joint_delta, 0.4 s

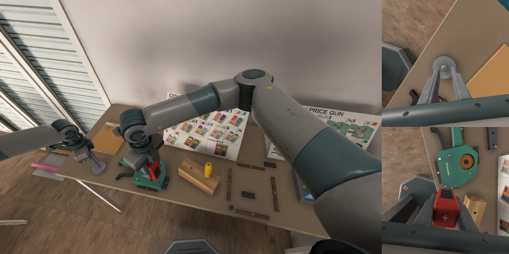R joints 82 -1 -98 108 -100 85 56, 416 126 194, 0 -1 -100, 81 -59 0, 42. L joints 65 62 -94 96 74 -65 -24, 541 448 47, 0 0 -100, 88 48 0, 28. Torso joints 900. Base. Camera 134 -1 762, 65 -4 -76, -6 -100 0

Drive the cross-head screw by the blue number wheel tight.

R508499504502509501452490 L499500500500500501500500 B500500500
